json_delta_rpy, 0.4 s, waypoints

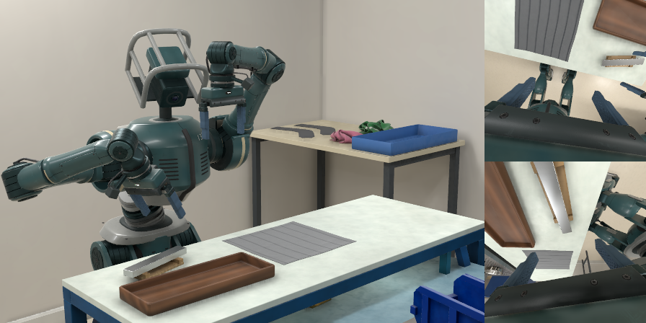R 396 -268 139, -1 49 -87, -97 -21 -11, 110. L 351 -33 303, 0 0 -100, 0 -100 0, 110. Base. Camera 1808 -1199 622, -75 63 -21, 65 76 -2

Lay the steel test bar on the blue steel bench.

{"right": {"position": {"x": 7.8, "y": -12.3, "z": -16.3}, "rotation": {"roll": -16.1, "pitch": -0.3, "yaw": 2.0}}, "left": {"position": {"x": 0.0, "y": -0.1, "z": 0.1}}, "base": {"forward": -0.2, "left": 0.1, "turn_left": 0.0}}
